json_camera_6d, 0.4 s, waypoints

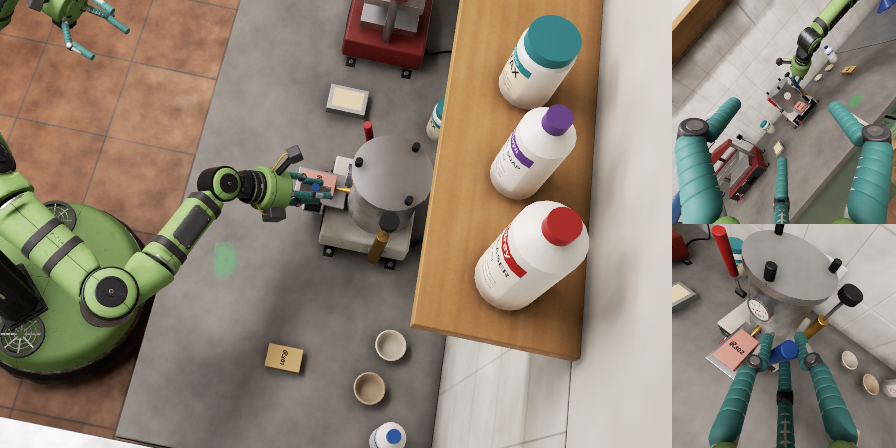R -35 -63 1499, 78 4 63, 60 27 -76, 30. L -429 -363 1426, 81 58 -7, -58 81 -9, 102. Camera 1608, 9 -36 -93
{"right": {"position": [-0.035, -0.063, 1.499], "rotation": [0.197, -0.963, -0.183, 0.598, 0.266, -0.756], "gripper": 0.030}, "left": {"position": [-0.429, -0.363, 1.426], "rotation": [0.000, -0.112, -0.994, -0.581, 0.809, -0.091], "gripper": 0.102}}

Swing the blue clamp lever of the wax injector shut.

{"right": {"position": [-0.028, -0.097, 1.514], "rotation": [0.016, -0.992, 0.122, 0.661, -0.081, -0.746], "gripper": 0.022}, "left": {"position": [-0.429, -0.364, 1.426], "rotation": [0.000, -0.113, -0.994, -0.581, 0.808, -0.092], "gripper": 0.102}}
